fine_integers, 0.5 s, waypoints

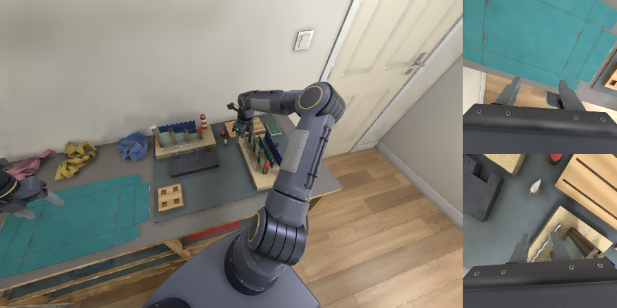R 503 -444 116, 10 6 -99, 29 -96 -2, 36. L 544 299 217, 0 0 -100, -10 -99 0, 67. Base. Head -36 51. Camera 35 -46 747, 51 -37 -78, -59 -81 0
50256,-44409,11630,-30629,-4588,-1590,3571,54405,29941,21700,31339,-1632,-37,6725,0,0,0,-6302,8912

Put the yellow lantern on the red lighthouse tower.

65968,-44334,5927,-29016,-9753,-2983,3571,54416,29927,21696,31339,-1635,-43,6725,-12,-22,1,-6296,8912
